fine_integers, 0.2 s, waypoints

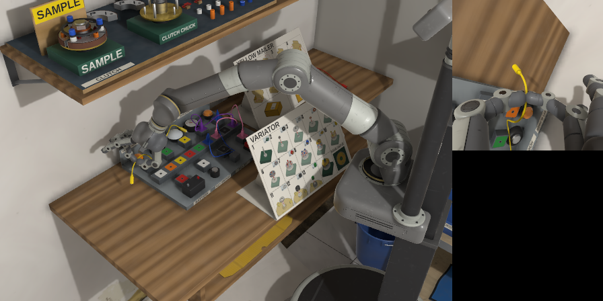R 815 292 990, 46 20 -86, 85 16 49, 0, tips 0 -14 157, 30 103 172, 0 6 161, -30 103 172. Base. Camera -122 1311 2116, 39 -68 -63, -87 -49 -1
81530,29231,98977,17650,21953,6695,0,0,-1421,15749,3034,10251,17212,0,597,16113,-3034,10326,17228,0,0,0

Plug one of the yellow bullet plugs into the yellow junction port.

82329,29242,102045,16654,21229,7444,11,0,-1189,15636,3034,10276,17185,0,62,15744,-3034,10326,17192,-1,0,0
